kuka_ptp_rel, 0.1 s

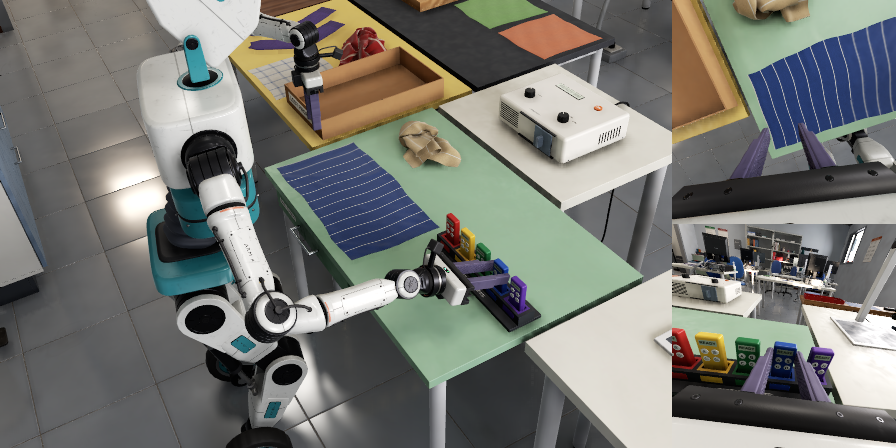R joints 6 57 -24 93 -160 10 -144, 611 -391 830, 93 16 -34, 17 -98 0, 39. L joints 80 67 -77 126 89 -95 59, 358 274 909, -1 0 -100, 0 -100 0, 52. Torso joints 339. Base. Camera 47 -1441 1999, 15 75 -65, 96 -27 -9

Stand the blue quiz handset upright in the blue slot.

R: PTP_REL {A1 0.27, A2 0.15, A3 -0.30, A4 -0.29, A5 0.19, A6 -0.23, A7 0.02}
R: GRIP(30.3)
